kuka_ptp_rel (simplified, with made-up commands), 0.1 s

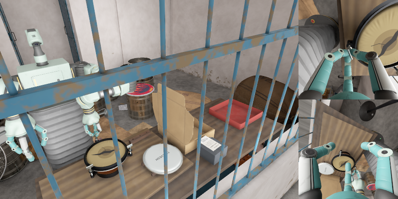R joints 109 20 -98 60 -116 121 5, 611 -163 366, 0 0 -100, -99 11 0, 74, tips 0 -45 146, 39 22 147, -39 22 147. L joints 80 34 -85 122 -136 116 78, 403 120 172, 0 1 -100, 88 48 0, 0, tips 0 12 146, 5 -2 145, -4 -4 146. Torso joints 385. Base. Camera 1303 -79 822, -74 49 -46, 57 82 -6

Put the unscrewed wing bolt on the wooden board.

R: GRIP(74.1)
L: PTP_REL {A1 0.88, A2 0.36, A3 0.69, A4 0.22, A5 0.83, A6 0.82, A7 0.45}
L: GRIP(18.9)
